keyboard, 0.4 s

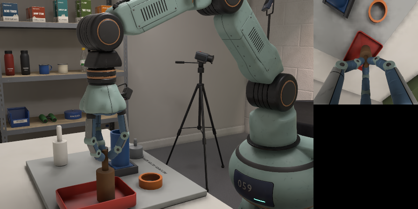R -111 235 665, 1 100 0, 51 0 -86, 8, tips 0 -12 146, 11 6 146, -11 6 146. Base. Camera 367, 0 19 98, 100 0 0

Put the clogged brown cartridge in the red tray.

> f3 x8 thumb 0 -9 5 index 11 6 7 middle -12 7 8
